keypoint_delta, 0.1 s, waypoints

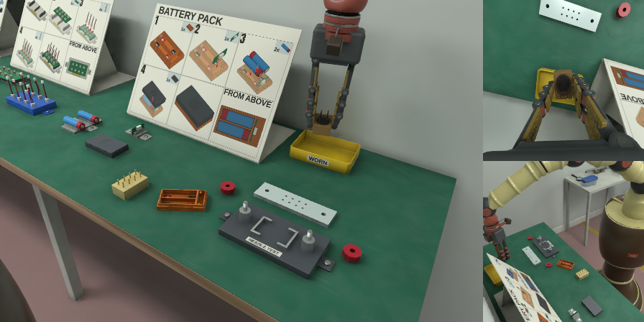R 185 332 691, -1 100 -1, -96 0 27, 35. Base. Camera 452, 2 55 84, 100 -4 0

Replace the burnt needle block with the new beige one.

R514524531493501495511501511 B500500500
